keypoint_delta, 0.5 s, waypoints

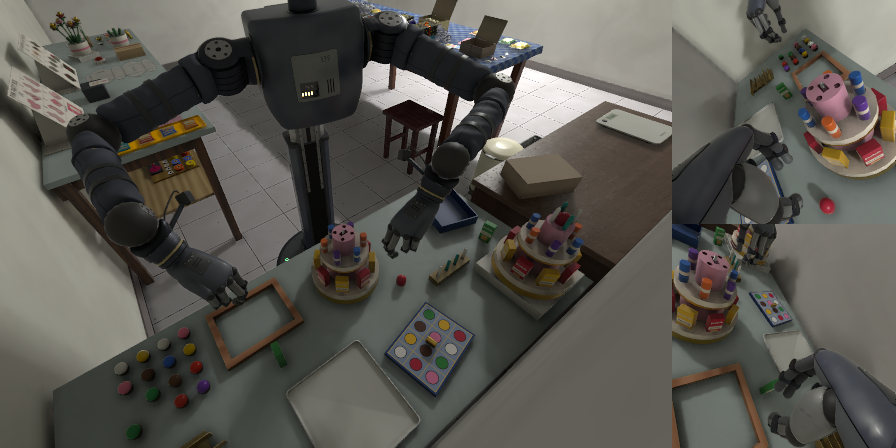R -247 545 329, 0 100 0, 96 0 -29, 24, tips 15 27 125, 24 67 125, 6 66 125, -10 40 66, -22 39 59. L 124 574 468, -1 100 0, 75 0 66, 37, tips 15 -21 124, 24 -72 125, 6 -73 125, -10 -41 65, -22 -39 59. Base. Camera 740, -4 73 69, 100 5 0

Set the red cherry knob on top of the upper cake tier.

R500500500496501501505501499t500500499i500500500m500500500r500500500l500500500 L518612502504500491502501509t500500500i500500500m500500500r500500500l500500500 B500500500
